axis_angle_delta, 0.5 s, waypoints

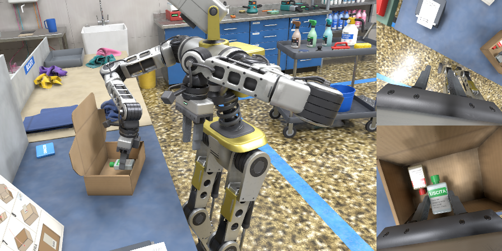R 389 -80 70, 22 -14 -97, -53 -85 1, 45. L 301 298 298, 12 0 -99, 0 -100 0, 41. Base. Camera 656 980 703, -41 -81 -42, -88 47 -5

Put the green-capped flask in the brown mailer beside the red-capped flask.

right position: 0.0 0.1 -4.4; rotation: 0.62 -0.70 0.36 0.2; gripper: 5.5
left position: 0.0 0.0 0.0
base: 0.0 0.0 0.0
